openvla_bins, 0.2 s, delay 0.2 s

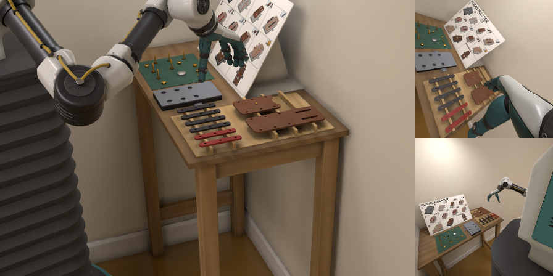R 24 -165 1592, 4 87 50, 63 -41 67, 96, tips 15 -12 123, 21 106 124, 4 106 125, -13 107 122, -28 104 102. Base. Camera 851, -4 -87 -50

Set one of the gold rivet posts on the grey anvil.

128 128 128 128 128 128 255 128 128 128 128 128 128 128 128 128 128 128 128 128 128 128 123 148 150
